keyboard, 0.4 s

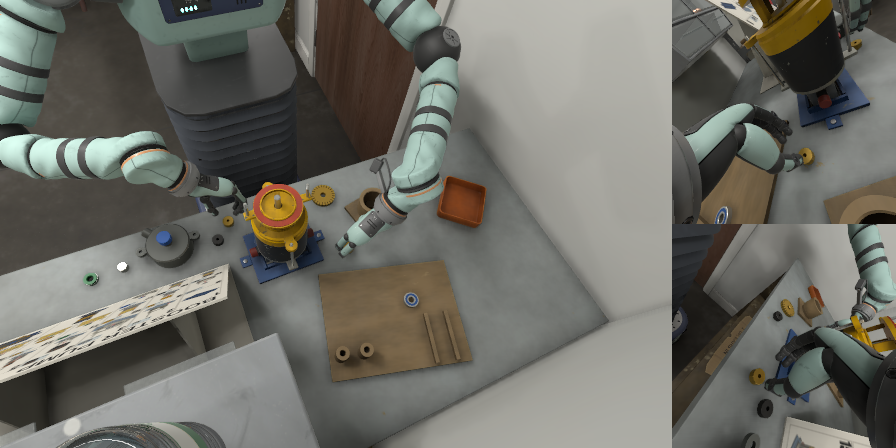R -173 702 379, 3 99 -16, 98 0 21, 28, tips 13 19 105, 19 59 105, 5 59 105. L 88 706 317, -13 99 11, 68 1 74, 27, tips 13 -20 105, 20 -61 105, 6 -58 105. Base. Camera 760, 7 89 45, 100 -8 0

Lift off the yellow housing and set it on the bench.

R> d15 r88 i4 q5 j1 z3 index 1 0 0 L> a42 r80 s20 k3 e10 l3 z4 index 0 1 0
